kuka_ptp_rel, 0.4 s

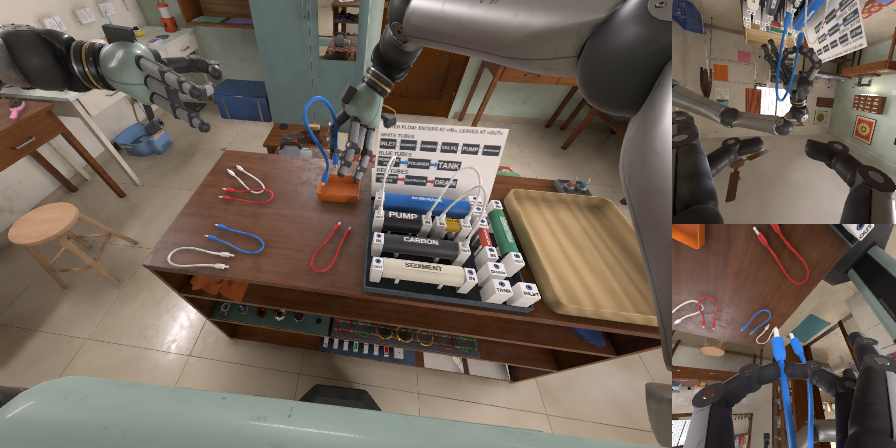R joints 117 4 -121 57 -51 70 -48, 597 68 1148, -31 49 -81, -85 -53 1, 2, tips 0 -13 129, 23 78 145, 0 7 131, -23 77 145. L joints 92 81 -73 106 -27 53 -4, 534 247 1312, 23 -96 -16, 97 23 -1, 42, tips 0 31 129, 23 -100 132, 0 -29 131, -23 -100 131. Torso joints 753. Base. Head 6 50. Camera 129 21 1475, 63 6 -77, 10 -100 1

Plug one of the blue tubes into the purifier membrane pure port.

R: PTP_REL {A1 0.08, A2 -0.62, A3 0.27, A4 -0.14, A5 -0.16, A6 -0.25, A7 0.46}
R: GRIP(0.0)
L: PTP_REL {A1 -0.26, A2 0.78, A3 -0.03, A4 -0.18, A5 0.39, A6 0.90, A7 -0.15}
L: GRIP(41.9)
SET_base({forward 25.3, left -92.8, turn_left -0.23})
